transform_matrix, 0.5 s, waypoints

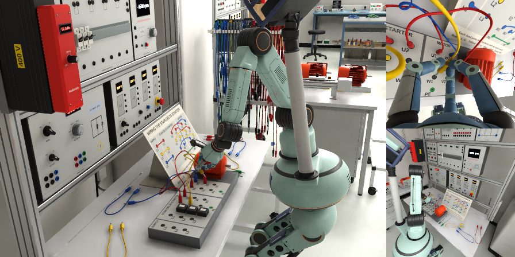R 307 208 147, 56 -28 -78, -29 -95 13, 5, tips 0 -21 146, 5 0 146, -5 2 147. Base. Camera -184 1589 881, 33 -87 -36, -94 -34 -3
matrix: 0.779 -0.288 0.557 0.307 -0.153 -0.949 -0.277 0.208 0.608 0.130 -0.783 0.147; gripper: 0.005; thumb: 0.000 -0.021 0.146; index: 0.005 0.000 0.146; middle: -0.005 0.002 0.147
base: 0.000 0.000 0.000

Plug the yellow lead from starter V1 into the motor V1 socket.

matrix: 0.791 -0.305 0.530 0.307 -0.186 -0.946 -0.266 0.209 0.583 0.112 -0.805 0.145; gripper: 0.011; thumb: 0.000 -0.010 0.141; index: -0.013 -0.007 0.134; middle: 0.013 -0.007 0.135
